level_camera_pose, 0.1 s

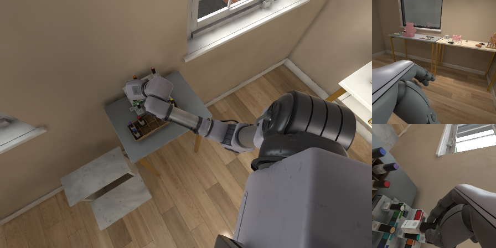R -211 675 449, -12 75 65, -98 2 -20, 9, tips 14 34 124, 21 58 126, 5 58 125, -12 42 56, -28 40 51. L -477 621 -320, -62 77 14, 32 9 94, 96, tips 15 12 123, 26 -105 124, 5 -106 125, -16 -106 122, -40 -102 103. Base. Camera 1654, 0 92 39, 100 0 0
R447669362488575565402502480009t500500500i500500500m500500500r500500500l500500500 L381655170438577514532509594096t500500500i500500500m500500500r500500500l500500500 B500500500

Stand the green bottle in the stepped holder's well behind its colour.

R439668366470576557412500453000t503521491i499486494m500490496r500501499
